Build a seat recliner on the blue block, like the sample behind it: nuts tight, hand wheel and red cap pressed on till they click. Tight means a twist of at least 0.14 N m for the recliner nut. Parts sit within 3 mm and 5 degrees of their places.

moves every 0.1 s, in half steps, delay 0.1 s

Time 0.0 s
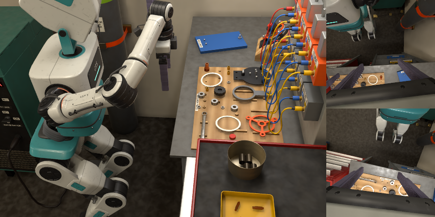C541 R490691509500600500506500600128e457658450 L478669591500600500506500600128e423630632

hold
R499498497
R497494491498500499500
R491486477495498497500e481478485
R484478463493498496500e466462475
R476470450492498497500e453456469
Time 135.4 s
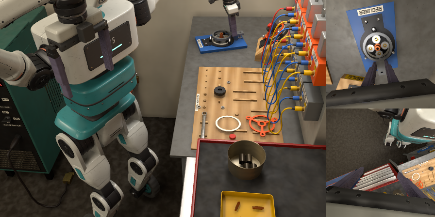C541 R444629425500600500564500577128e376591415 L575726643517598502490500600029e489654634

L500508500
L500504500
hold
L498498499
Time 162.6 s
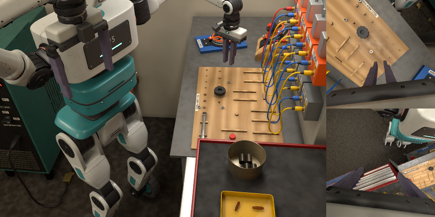C541 R444629425500600500564500577128e376590414 L558719565500600501429500570022e511648623

L498550453498494499500
L501540481
L501522496
hold
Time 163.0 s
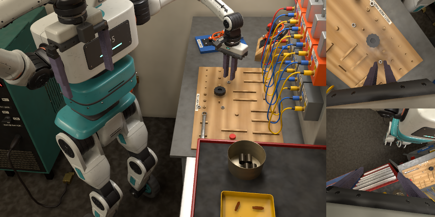C541 R444629425500600500564500577128e376590414 L557730553500600501426500567022e519647616

hold
hold
hold
L500510500500506500500
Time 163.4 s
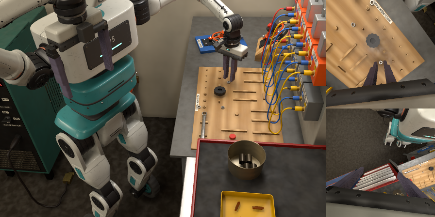C541 R444629425500600500564500577128e376590414 L557730553500600500426500567022e519647616

L499520502500512500500
L499524502
L500520500500504500500
L500512500
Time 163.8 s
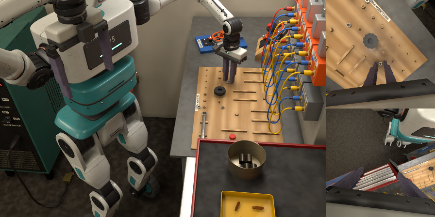C541 R444629425500600500564500577128e376591414 L557735554500600500430500571022e519648616

L500504500500500500500
hold
L500500500500500500478
hold
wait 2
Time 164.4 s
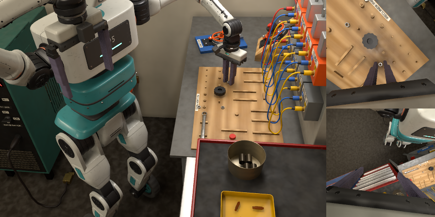C541 R444629425500600500564500577128e376591414 L557736554500600500430500572022e519648616

hold
hold
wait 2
L500472507500494500500
L498446521500486500500
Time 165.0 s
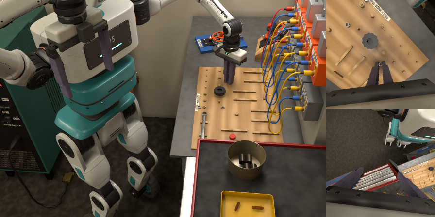C541 R444629425500600500564500577128e376591414 L557735554500600500430500571012e519648616

L495440547500482500500
L491446575500482500500e437508547
L488464593500484500500e428514551
L487482602501484503500e427516545
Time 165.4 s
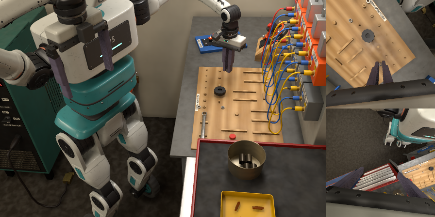C541 R444629424500600500564500577128e376591414 L556723564501600500422501563012e510648624

L488492605502484501500e427514538
L487498607502486501500
L488502608502486501500
L490502606502484501500
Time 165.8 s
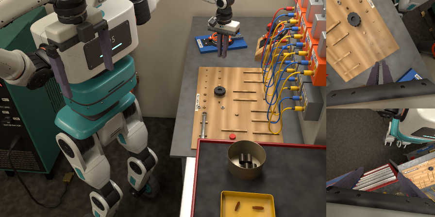C541 R444629425500600500564500577128e376591415 L552721587500600499415500553012e492651633

L490500606503484499500
L488500605501486498500e443506513
L488498605500488500500e451512508
L488500605502488501500
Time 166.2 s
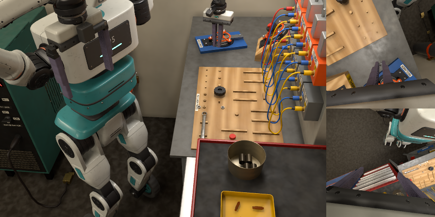C541 R444629424500600500564500577128e376591414 L549721611500600499410500543012e478652636

L489506603503488499500
L490508594503488499500
L491510571502486501500
L495514547502486501500
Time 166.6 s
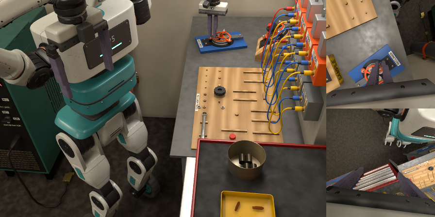C541 R444629425500600500564500577128e376590414 L546722633500600499406500535012e471652637

L497510522501492498500
hold
L500500500
hold
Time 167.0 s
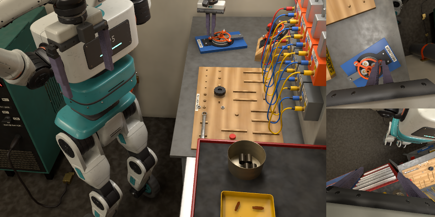C541 R444629425500600500564500577128e376590414 L545724639500600500404500528012e470653637

hold
L501500498
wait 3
L501502498
hold
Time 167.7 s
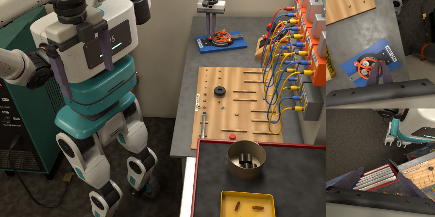C541 R444629425500600500564500577128e376590414 L546724639500600500404500528012e470653637

L501504498
L500508500
L500508500
L500508500
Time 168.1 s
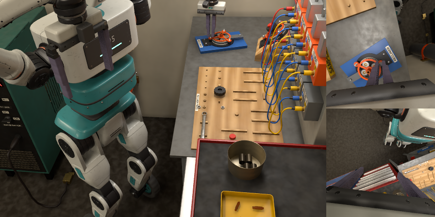C541 R444629425500600500564500577128e376590414 L546725639500600500404500528012e471653637

L500510500
L500508500
hold
hold
L501504498500546500500e500504500
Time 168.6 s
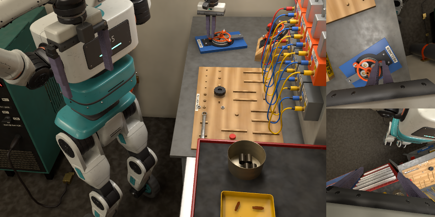C541 R444629425500600500564500577128e376590414 L545726639500600500404500528012e471653637

L501504498500592500500
L501504498500606500500
L501504498500608500500e500498500
L501502498500608500500
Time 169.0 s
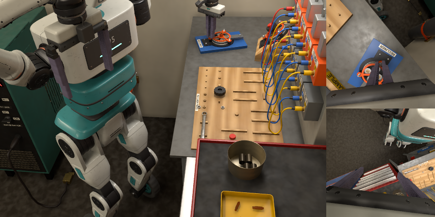C541 R444629425500600500564500577128e376591414 L545726639500600500433500574012e471652637

L501502498500608500500
L501502498500608500500e500500500
L501502498500608500500
L501502498500608500500
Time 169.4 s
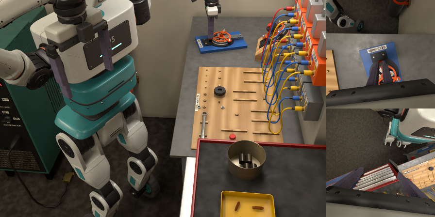C541 R444629425500600500564500577128e376591414 L545726639500600500509500600012e471652637

L501502498500608500500e500500500
L501502498500606500500
L501502498500606500500
L501502498500608500500e500498500
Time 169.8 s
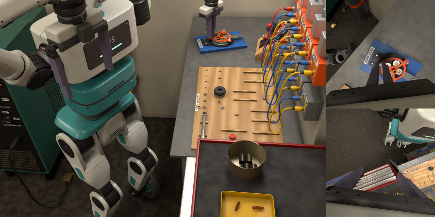C541 R444629425500600500564500577128e376591415 L545726639500600500585500553012e471650637

L501502498500608500500
L501502498500606500500
L501502498500606500500e500498500
L501502498500608500500
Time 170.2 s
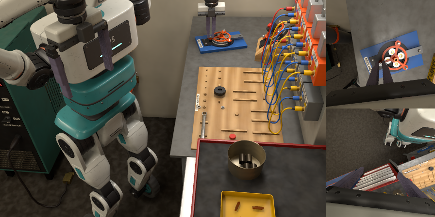C541 R444629425500600500564500577128e376591415 L545726639500600500596500474012e471650637

L501502498500608500500
L501502498500606500500e500502500
L502502497499598502500
L502502497499562502500
